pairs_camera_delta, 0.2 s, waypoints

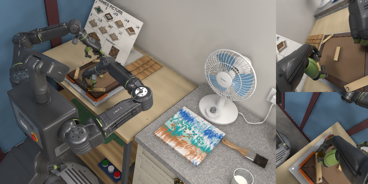R -266 -31 1611, -7 71 70, -90 -35 26, 17, tips 15 29 125, 24 61 125, 6 61 126, -10 40 64, -21 39 58. L -253 -194 1706, -8 71 70, -100 -8 -4, 17, tips 16 -24 107, 17 -70 108, 6 -43 74, -10 -40 66, -21 -39 60. Base. Camera 1191, 8 -71 -70

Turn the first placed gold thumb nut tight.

R: position x=-1 y=+0 z=-1 rotation rx=-1.4 ry=+14.4 rz=+14.6 grip=-15 thumb thumb_x=+3 thumb_y=+14 thumb_z=-4 index index_x=-2 index_y=-6 index_z=-2 middle middle_x=+0 middle_y=-8 middle_z=-3 ring ring_x=+0 ring_y=+0 ring_z=-3 little little_x=+1 little_y=+0 little_z=-2 | L: position x=-1 y=+0 z=+0 grip=+1 thumb thumb_x=+0 thumb_y=+0 thumb_z=+0 index index_x=+0 index_y=+0 index_z=+0 middle middle_x=+0 middle_y=+0 middle_z=+0 ring ring_x=+0 ring_y=+0 ring_z=+0 little little_x=+0 little_y=+0 little_z=+0 | base forward=+0 left=+0 turn_left=+0.0
